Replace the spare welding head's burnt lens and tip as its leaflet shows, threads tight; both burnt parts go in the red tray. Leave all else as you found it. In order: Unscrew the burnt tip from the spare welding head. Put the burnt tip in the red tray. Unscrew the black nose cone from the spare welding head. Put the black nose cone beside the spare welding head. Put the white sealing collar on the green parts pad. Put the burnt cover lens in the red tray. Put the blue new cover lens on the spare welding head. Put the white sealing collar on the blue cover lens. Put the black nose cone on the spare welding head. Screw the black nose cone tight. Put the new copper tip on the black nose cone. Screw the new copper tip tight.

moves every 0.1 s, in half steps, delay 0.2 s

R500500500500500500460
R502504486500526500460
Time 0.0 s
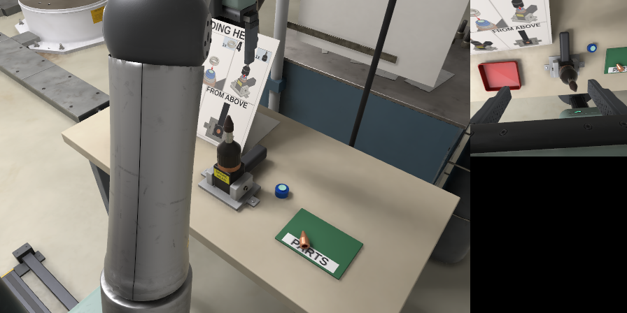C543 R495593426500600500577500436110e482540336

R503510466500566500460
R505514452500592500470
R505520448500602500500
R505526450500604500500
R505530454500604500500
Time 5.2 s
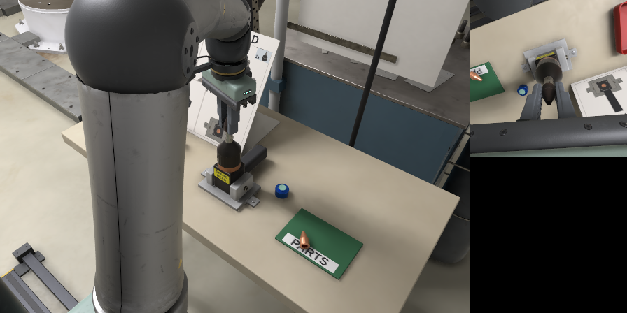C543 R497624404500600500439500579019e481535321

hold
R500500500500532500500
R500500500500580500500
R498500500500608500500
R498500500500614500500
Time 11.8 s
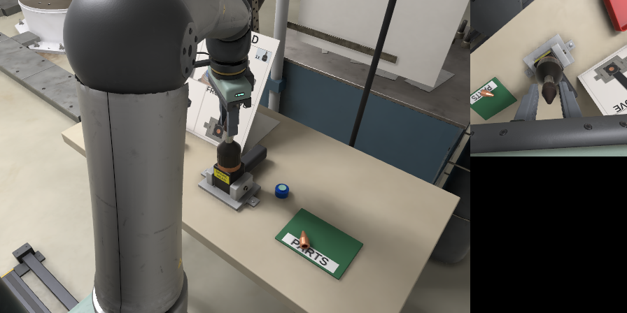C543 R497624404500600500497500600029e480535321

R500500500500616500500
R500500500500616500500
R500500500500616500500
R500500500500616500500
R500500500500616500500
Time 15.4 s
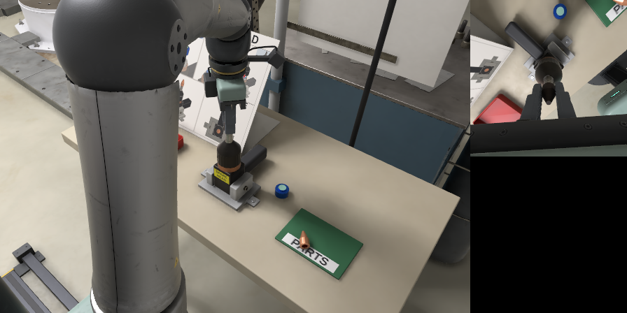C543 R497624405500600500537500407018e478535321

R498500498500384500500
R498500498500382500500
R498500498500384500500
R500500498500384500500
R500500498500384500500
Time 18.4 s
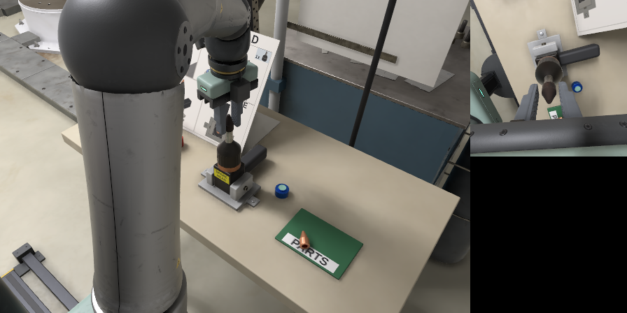C543 R497624404500600500588500547028e479535321

R500500500500616500500
R500500500500616500500
R500500500500616500500
R500500500500616500500
R500500500500616500500
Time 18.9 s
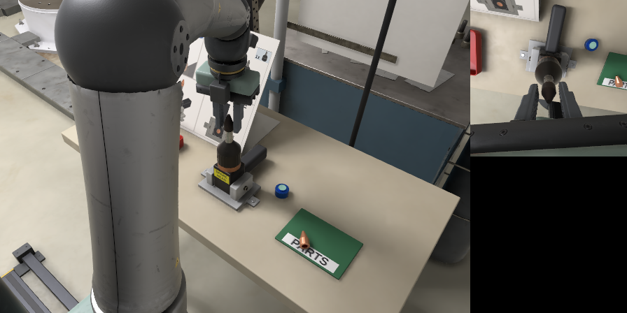C543 R497623404500600500573500432028e478535321

R500500500500616500500
R500500500502616500500
R500500500502616500500
R500500500500614500500
R500500500500584500500
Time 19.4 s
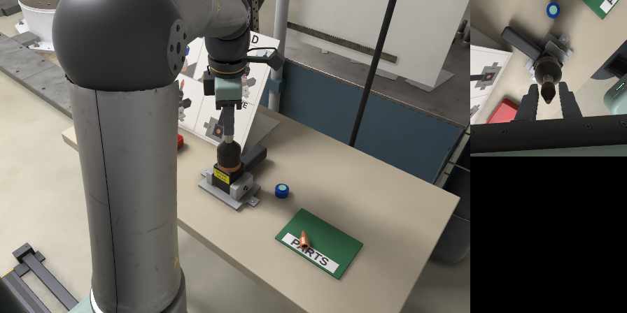C543 R497623404500600500482500402028e478535321

R500500500500538500500
hold
hold
R500500500500500500472
hold
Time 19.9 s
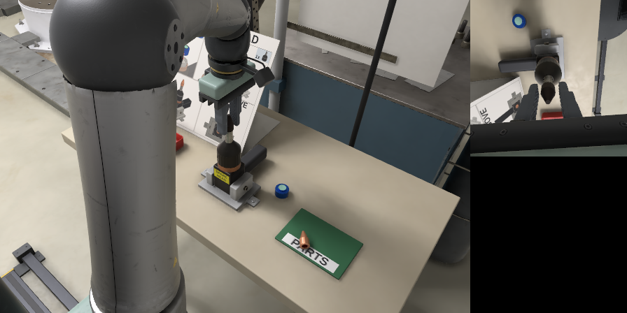C543 R497623404500600500437500423028e478535321

hold
hold
R500500498500498500500
R500500498500468500500
R500500500500422500500
R500498500500392500500
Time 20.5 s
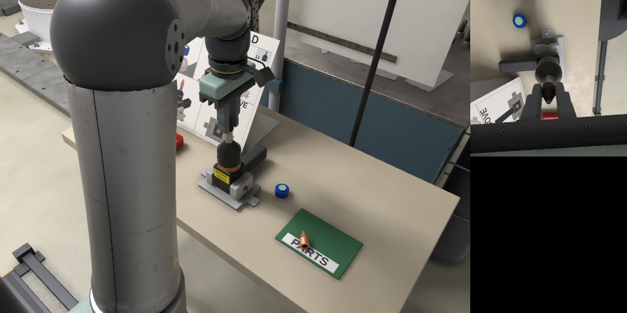C543 R497623405500600500440500420019e478535321

R500498500500384500500
R500498498500384500500
R500496498500384500500
R500496498500384500500
R500496498500384500500
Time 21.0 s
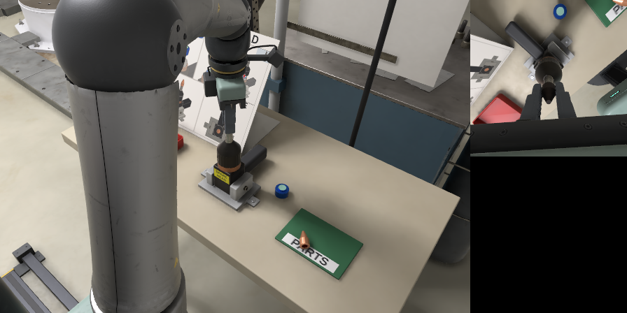C543 R497623405500600500538500407019e478535321

R500496498500384500500
R500496498500384500500
R500496498500384500500
R500496498500384500500
R500496498500384500500
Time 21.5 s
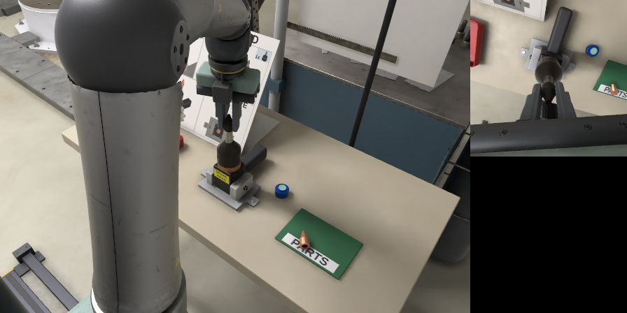C543 R497623405500600500600500494019e479535321

R500496498500384500500
R500496498500384500500
R500496498500384500500
R500496498500384500500
R500496498500384500500
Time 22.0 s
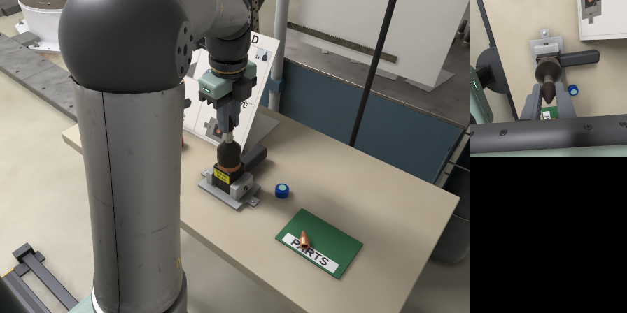C543 R497623405500600500549500587019e480535321

R500496498500384500500
R500496500500384500500
R500496500500416500500
R500498500500464500500
R500500500500492500500
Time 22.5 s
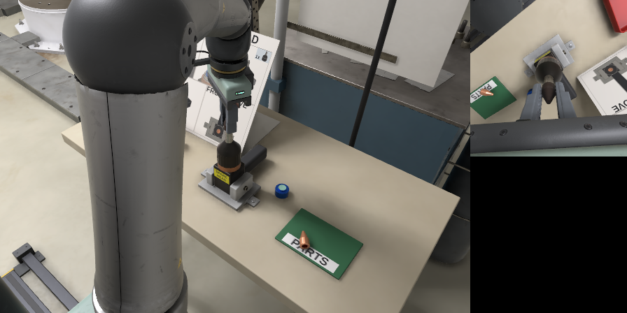C543 R497623404500600500446500584019e480535321

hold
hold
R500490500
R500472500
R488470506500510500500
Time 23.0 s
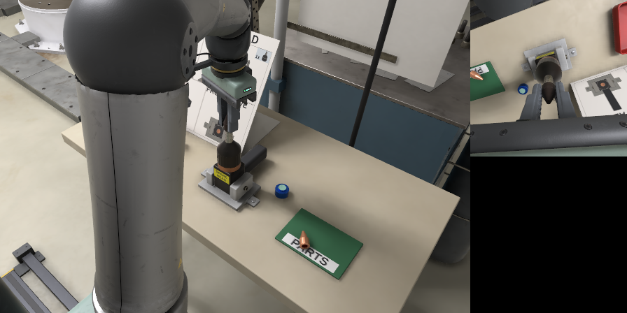C543 R497623404500600500439500579019e480535320

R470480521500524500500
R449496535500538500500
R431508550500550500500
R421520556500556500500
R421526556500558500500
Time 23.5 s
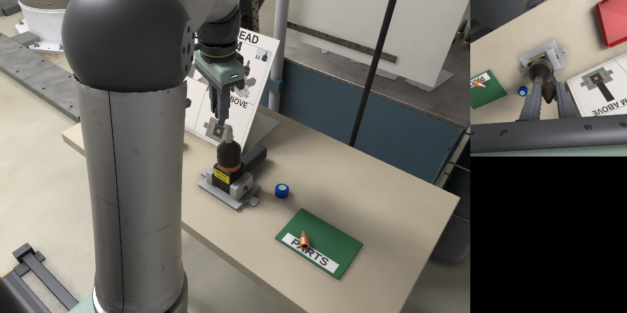C543 R486618412500600500463500593019e480536325

R423528554500558500500
R421532554500558500500
R423538554502558500500
R425540552502560500500
R427542552500560500500
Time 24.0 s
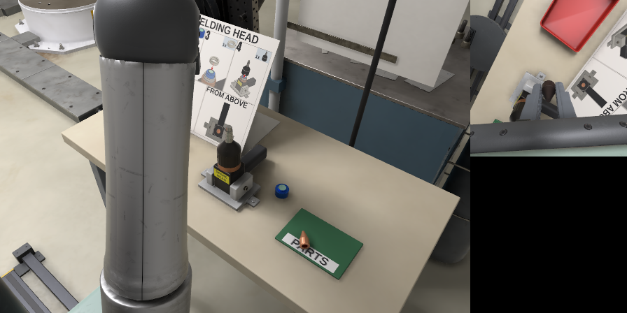C543 R467626426500600499513501599019e479542342

R427546550500558500500
R431550548502558500500
R433556547502558500500
R441562541502556500500
R449568535502554500500
